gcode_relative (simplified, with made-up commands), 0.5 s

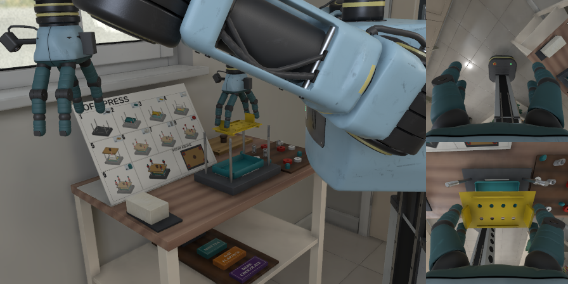R 270 -488 191, -1 0 -100, -63 -78 0, 112, tips 19 -64 131, 19 67 130, -19 67 130, -19 -65 131. L 495 87 347, 0 0 -100, 0 -100 0, 112, tips 19 66 131, 19 -66 131, -19 -66 131, -19 66 131. Base. Camera 214 658 489, 11 -95 -31, -99 -10 -3

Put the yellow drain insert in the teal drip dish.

T1 G91 G1 X0.8 Y0.4 Z-75.7 A0.0 B0.0 C-0.3 S100.4
